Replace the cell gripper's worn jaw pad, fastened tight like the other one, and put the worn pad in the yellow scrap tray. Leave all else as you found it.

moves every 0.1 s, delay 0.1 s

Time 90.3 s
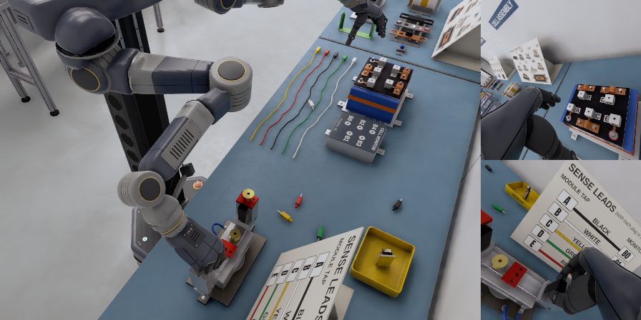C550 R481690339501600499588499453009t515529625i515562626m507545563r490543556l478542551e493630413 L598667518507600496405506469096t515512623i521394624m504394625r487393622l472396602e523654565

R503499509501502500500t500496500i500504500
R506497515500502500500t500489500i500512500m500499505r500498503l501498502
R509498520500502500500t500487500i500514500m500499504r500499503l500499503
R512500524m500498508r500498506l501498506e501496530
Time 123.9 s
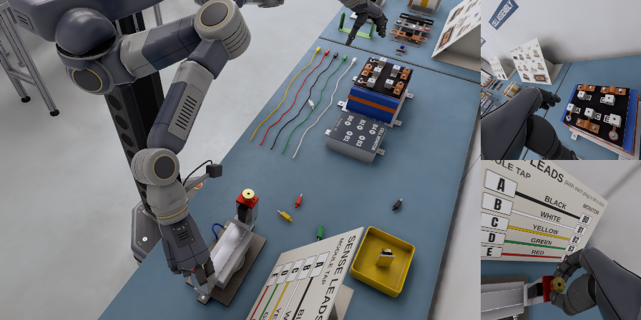C550 R478682333501600501538500408019t516529624i524564625m506564625r490542556l478541551e490600419 L598667518507600496405506469096t515512623i521394624m504394625r487393622l472396602e523654565

R498500501500531501500
R499500501500530501500t500520493m499487494r499501499e504524520
R499500500500530501500e506542518
R498499500500531501500e506556516
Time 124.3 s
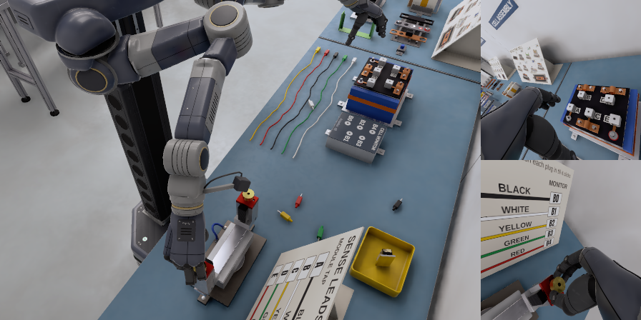C550 R478682333501600500490500400019t516529624i524564625m506563625r490543556l478541551e492609432 L598667518507600496405506469096t515512623i521394624m504394625r487393622l472396602e523654565

R498499500500533500500
R498500500501537499500
R498499500501543499500
R498500500500548500500e501517472
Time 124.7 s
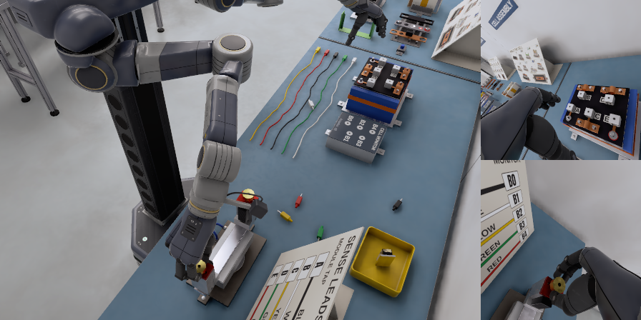C550 R478682333501600500440500420019t516529624i524563625m505563625r490543556l478541551e493628434 L598667518507600496405506470096t515512623i521394624m504394625r487393622l472396602e522653565

R498500500500550500500
R498499501501545500500e500498458
R498499501501538499500
R498499501500525499500
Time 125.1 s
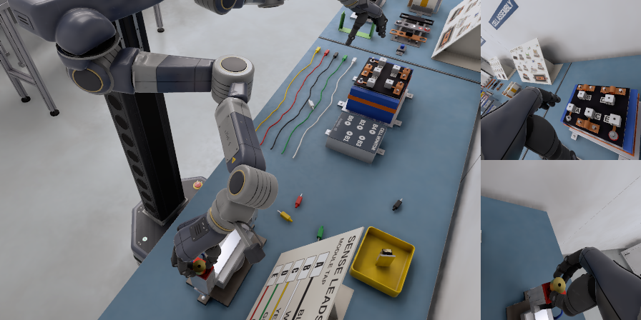C550 R478682333499600500403499478019t515529624i524563625m505563625r490543556l478541551e494633420 L598667518507600496405506469096t515512623i521394624m504394625r487393622l472396602e523654565

R498499501500510500500
hold
hold
Rt500520494i498490497m500489496
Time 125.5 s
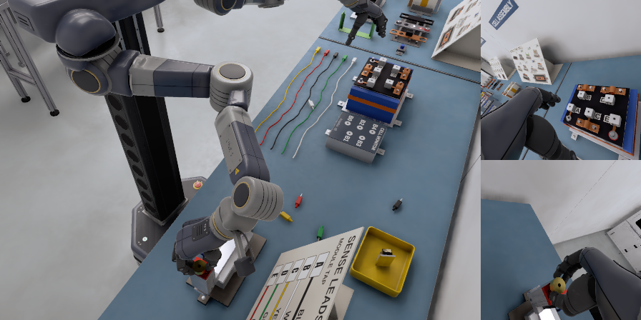C550 R478682333499600499400499493019t515528624i524563625m505562625r490543556l478541551e493632414 L598667518507600496405506469096t515512623i521394624m504394625r487393622l472396602e523654565

Rt500510498i499495499m500495498
Rt500499500i500501500m500501500
R498499501500499499500t500499500i500502500m500502500
R499500501500497499500t500498500i500503500m500503500
R499500500500487500500t500497500i500504500m500504500
R498500500500475500500t500496500i500505500m500505500r500498502l500499501e502502523
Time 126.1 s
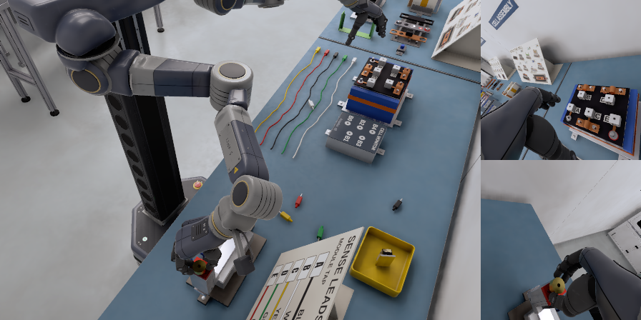C550 R478682333500600499400500491024t516526624i524565625m505565625r490543556l478541551e493632414 L598667518507600496405506469096t515512623i521394624m504394625r487393622l472396602e523654565

R499500500500462500500t499498500m501504500r500499504l500499503
R499500500500452500500m501503500r501497505l501498506e501495539
R499500500500450500500r500499506l500500504
R499499500500452500500r500500504l500500502e500474525
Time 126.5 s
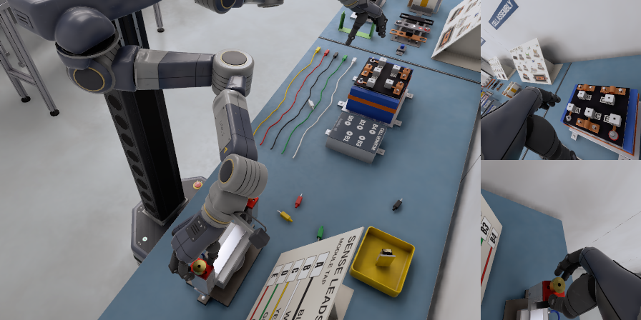C550 R478682333500600500420500441032t515523624i524570625m506570625r490541559l478540554e494632428 L598667518507600496405506469096t515512623i521394624m504394625r487393622l472396602e523654565

R498499500499458500500r500500504l500500502
R498500500499465500500r500500502e498465503
R498500500499469500500r500500502
R498500500500470500500r500500502l501500502
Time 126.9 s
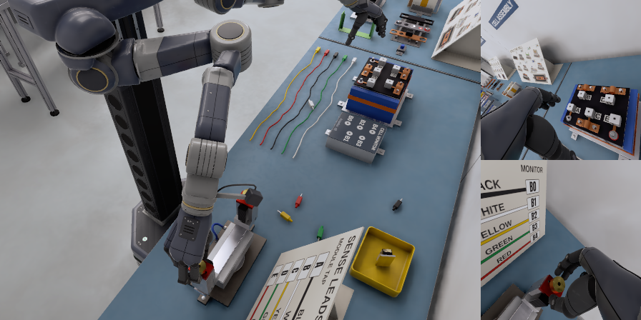C550 R478682333500600501472501404032t515523624i524570625m506570625r490540564l478540557e493619435 L598667518507600496405506469096t515512623i521394624m504394625r487393622l472396602e523654565

R498500500500469500500e499486486
R498500500500469500500
R498500499500469500500
R498499499500464500500
